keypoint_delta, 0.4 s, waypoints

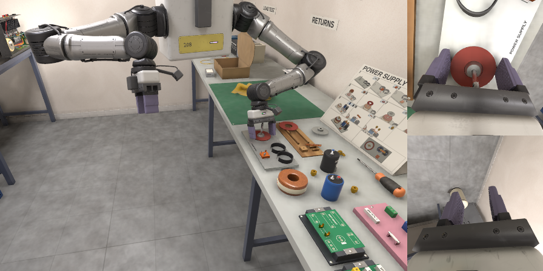R -161 319 672, 7 91 -40, 56 -37 -74, 46. L 245 548 914, 13 91 -39, -95 0 -31, 80. Base. Camera 1429, 0 52 85, 100 0 0

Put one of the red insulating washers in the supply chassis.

R500500500500500500500500500 L501500499486500497512501506
